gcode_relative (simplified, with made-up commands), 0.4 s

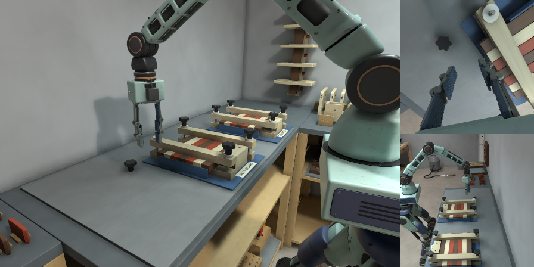R 597 -31 131, 0 0 -100, -50 -87 0, 50. Base. Camera 147 590 401, 38 -87 -32, -92 -40 0

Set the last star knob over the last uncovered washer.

G91 G1 X61.9 Y15.0 Z-27.8 A-0.2 B0.2 C7.4 S49.8
